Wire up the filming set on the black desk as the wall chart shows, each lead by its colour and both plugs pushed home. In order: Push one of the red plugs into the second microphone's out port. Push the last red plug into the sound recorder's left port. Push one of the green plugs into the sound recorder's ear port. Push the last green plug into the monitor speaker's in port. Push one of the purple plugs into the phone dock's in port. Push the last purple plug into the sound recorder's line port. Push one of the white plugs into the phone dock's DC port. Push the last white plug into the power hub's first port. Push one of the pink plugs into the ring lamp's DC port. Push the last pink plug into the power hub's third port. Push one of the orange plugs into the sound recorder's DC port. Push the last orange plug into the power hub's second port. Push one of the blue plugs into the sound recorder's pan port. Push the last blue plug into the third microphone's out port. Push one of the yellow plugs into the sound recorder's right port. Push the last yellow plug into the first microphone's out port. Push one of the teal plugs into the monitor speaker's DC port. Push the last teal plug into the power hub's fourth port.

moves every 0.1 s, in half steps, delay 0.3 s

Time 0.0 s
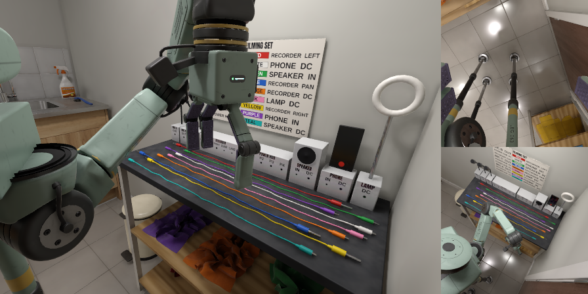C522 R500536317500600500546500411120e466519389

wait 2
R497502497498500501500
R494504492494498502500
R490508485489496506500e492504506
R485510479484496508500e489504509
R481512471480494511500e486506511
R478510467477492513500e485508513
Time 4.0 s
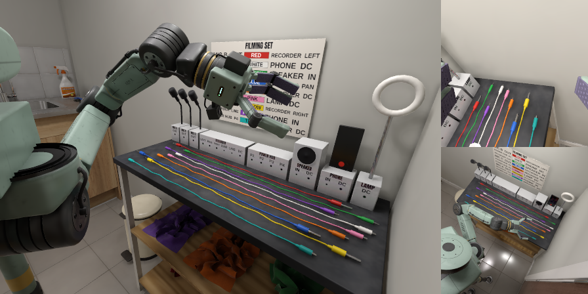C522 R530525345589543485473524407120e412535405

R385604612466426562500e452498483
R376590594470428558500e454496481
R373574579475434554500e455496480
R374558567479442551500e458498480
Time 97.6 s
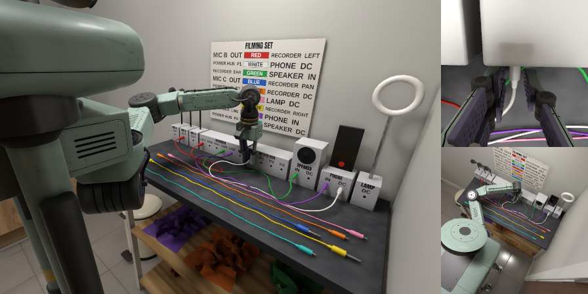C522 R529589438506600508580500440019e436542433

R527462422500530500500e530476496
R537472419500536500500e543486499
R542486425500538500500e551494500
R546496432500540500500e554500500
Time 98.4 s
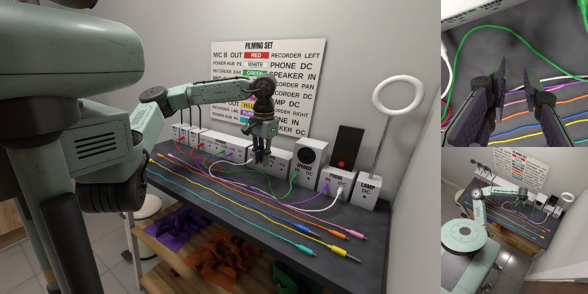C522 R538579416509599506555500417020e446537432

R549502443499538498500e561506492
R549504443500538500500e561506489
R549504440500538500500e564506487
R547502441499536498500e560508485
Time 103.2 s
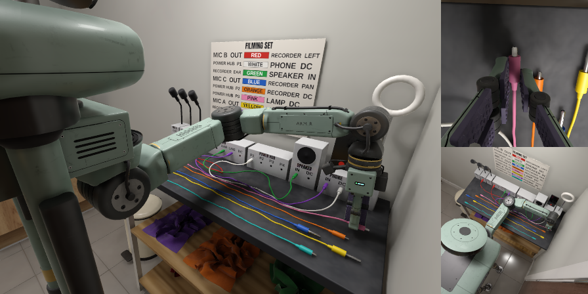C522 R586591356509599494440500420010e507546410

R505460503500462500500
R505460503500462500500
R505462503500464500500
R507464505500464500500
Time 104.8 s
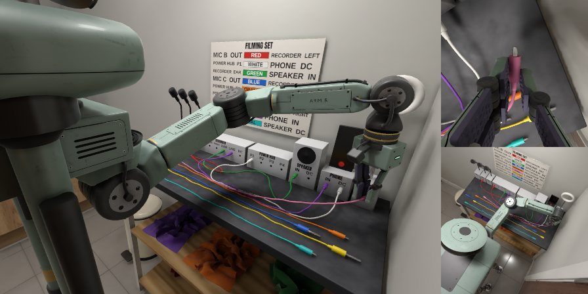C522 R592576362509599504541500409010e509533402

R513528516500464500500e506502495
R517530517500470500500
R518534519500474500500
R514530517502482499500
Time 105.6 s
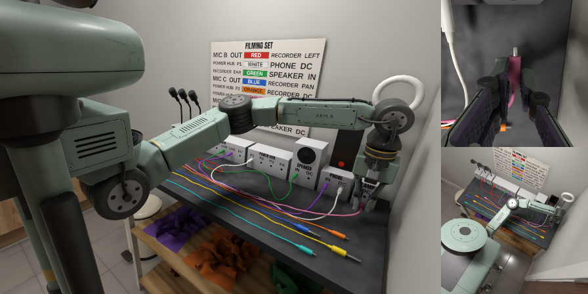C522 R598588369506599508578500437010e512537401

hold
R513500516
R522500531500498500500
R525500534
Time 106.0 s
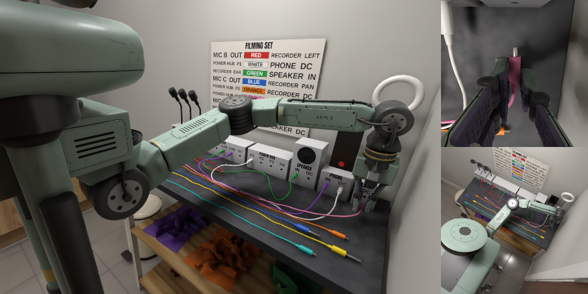C522 R598589369506599508579500439010e512537401

R524500530
R519500521
R513500516e505498493
R510500512e501494494
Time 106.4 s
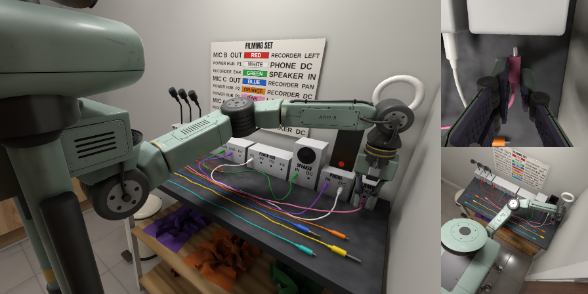C522 R603589375506599508579500439010e514539400

R511500514
R513500516
R515500519
hold
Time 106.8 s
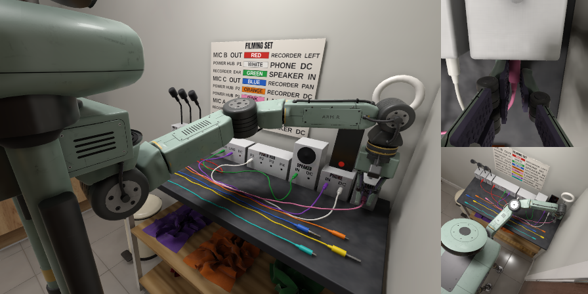C522 R605589377506600508579500439010e515539398

hold
R504500505
R499500498
hold
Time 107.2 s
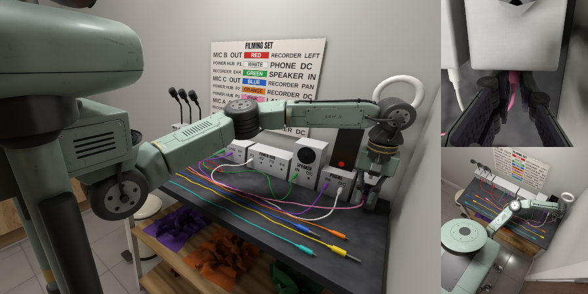C522 R606589379505600507579501439010e516539397

R499500498
hold
hold
hold
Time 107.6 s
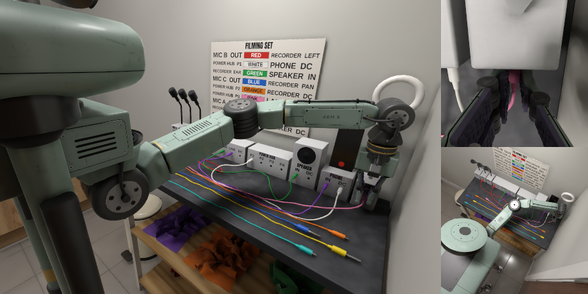C522 R606589379506599508579500439010e516539398

R499500498500500500510
R499500498500500500509
hold
hold
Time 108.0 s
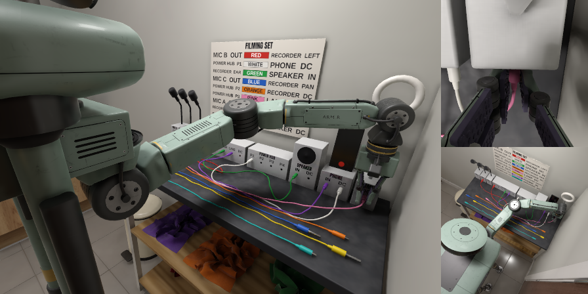C522 R606589379506599508579500439010e516539398

R499498498
R493484495
R482470491500496500500
R454460494500486500500
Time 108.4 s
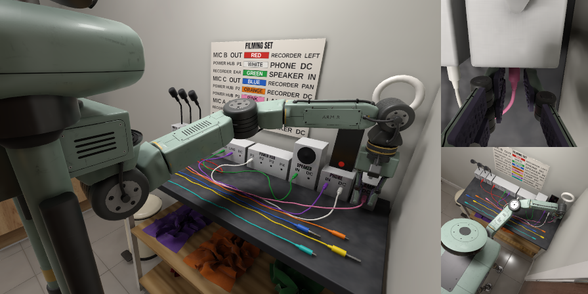C522 R606589379506599508579500439019e515539398

R426460504498476501500e447462543
R408468520498470501500
R404478531498468501500
R402490544498468501500e417476559
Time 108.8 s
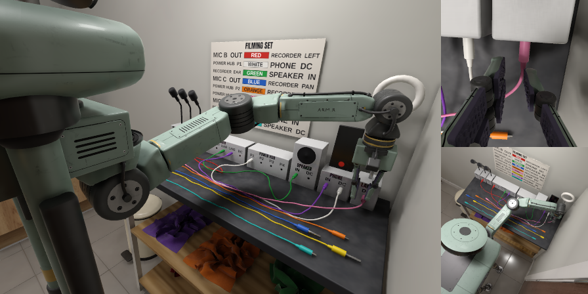C522 R599583377506599509583500445020e512536400

R405498551498470501500e413480555
R404500557500470503500e414502556
R404502557500470503500e420520554
R407504557500470503500
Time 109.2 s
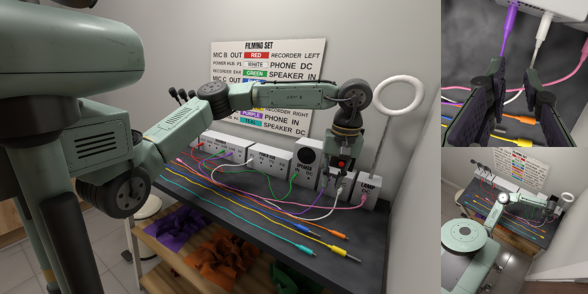C522 R579579384505599510593499465020e496529412

R404502560498470501500
R407502557498472501500
R408502559500472503500e405496523
R408502559500472503500e403494517
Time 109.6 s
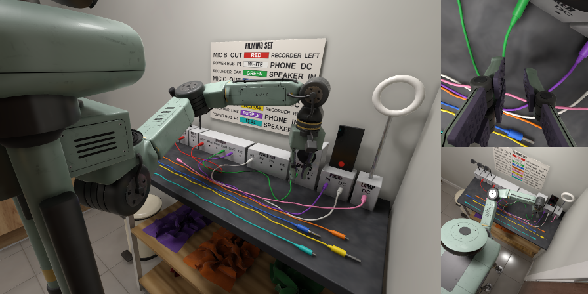C522 R559579396502599510599499485020e478531424

R407502557498470501500e401496511
R409502556498472501500
R406504558500472503500
R406502558501472502500
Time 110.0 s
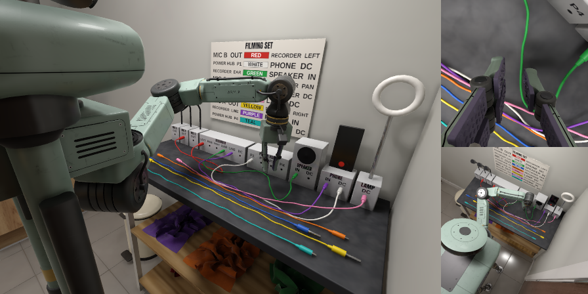C522 R540579408500599510600499505020e457530429

R407502557501470502500e403504491
R407502557498470501500e405504484
R407502557498472501500e408506479
R407502557500472503500e412504474
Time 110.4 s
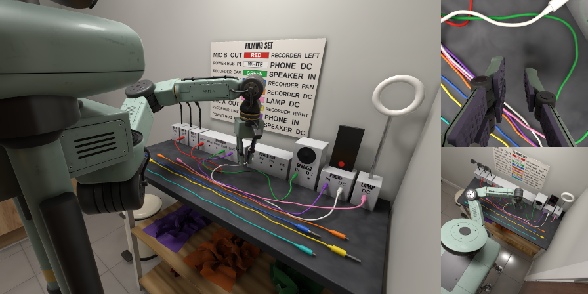C522 R523580418498599510597499523020e436532430

R407502557501472502500e415492465
R407502557501472502500e419494463
R409502556501472502500e427502464
R407504557498470501500e433510464
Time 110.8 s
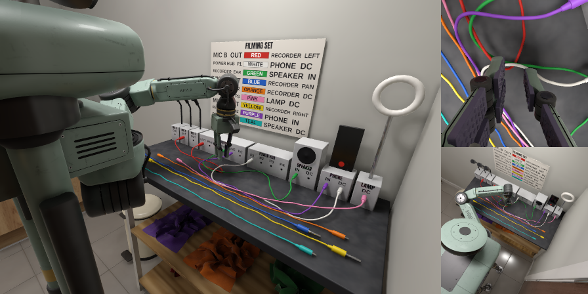C522 R501580431496600509589500545019e417533426

R409506556500472500500e437512463
R408516554501472502500e441516465
R414526549501474502500e449518469
R426536542501476502500
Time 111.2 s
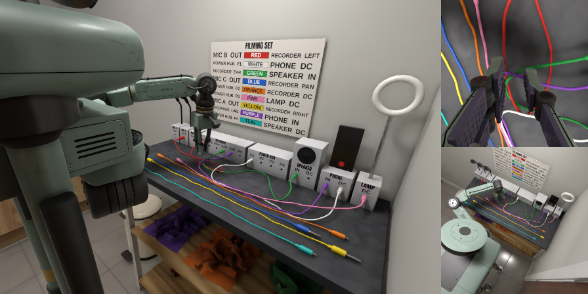C522 R482581443494600507578500563020e400534418

R441538532500480500500
R462530520500488500500
R480516511501494502500
R493506503
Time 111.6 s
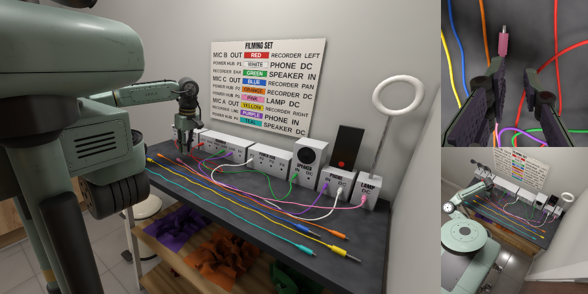C522 R465587453493599507565500576020e389538411

hold
R500500500
hold
hold
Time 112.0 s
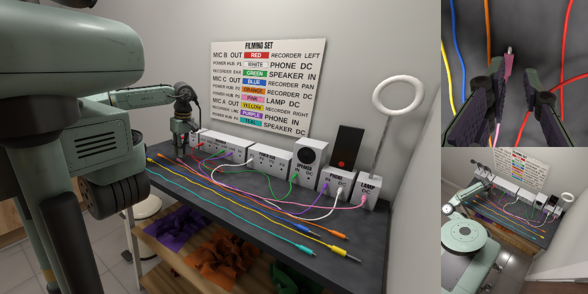C522 R461590455492599507562500578019e386540410

hold
R502500499496502501500
R502500499493506503500
R502502496489512506500
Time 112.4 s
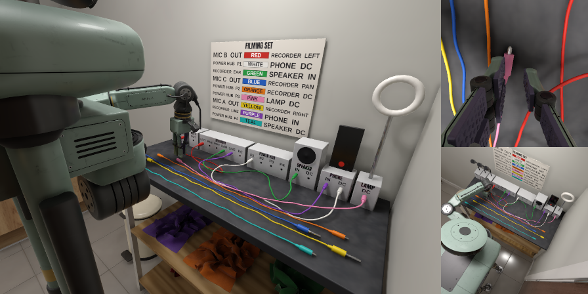C522 R461590455492599507562500578020e386540410

R502504493488514507500
R502504493486514509500
R502504496488514510500e518492513
R499508496491512508500e518486509
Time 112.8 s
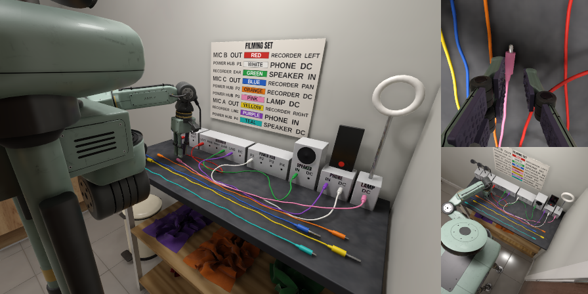C522 R461590454490599502565505575019e388540411

R499516496492508506500e510484502
R497524497e505482496
R496530498498502501500e499492496
R493526498e493502495
